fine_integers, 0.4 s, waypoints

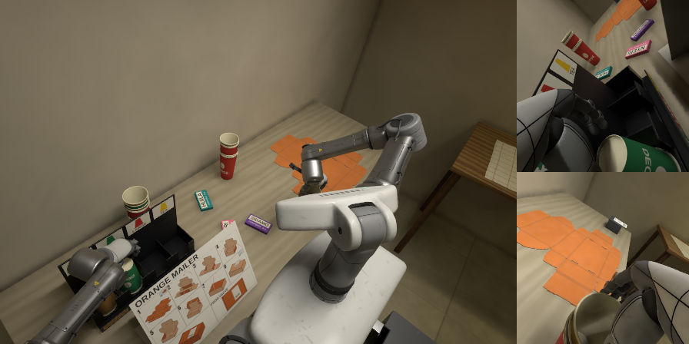R 380 -598 207, 9 -1 -100, -3 -100 0, 83, tips 11 5 134, 25 104 136, 7 103 135, -11 100 131. L 633 129 167, 22 1 -98, -29 96 -6, 71, tips 12 -8 134, 26 -94 135, 7 -95 135, -10 -44 67. Base. Camera 22 317 1164, 42 -60 -69, -74 -66 12
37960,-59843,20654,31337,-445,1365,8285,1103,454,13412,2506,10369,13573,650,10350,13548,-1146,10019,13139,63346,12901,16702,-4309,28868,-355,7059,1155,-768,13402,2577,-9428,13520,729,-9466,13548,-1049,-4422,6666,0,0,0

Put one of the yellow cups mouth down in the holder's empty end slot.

37968,-59844,20669,31335,-445,1367,6669,999,926,13407,2406,9869,13673,650,10007,13550,-1145,9803,13139,62433,12864,20967,-4301,28887,-349,7686,1106,-476,13398,2573,-9749,13512,722,-9779,13544,-1049,-4347,7034,0,0,0
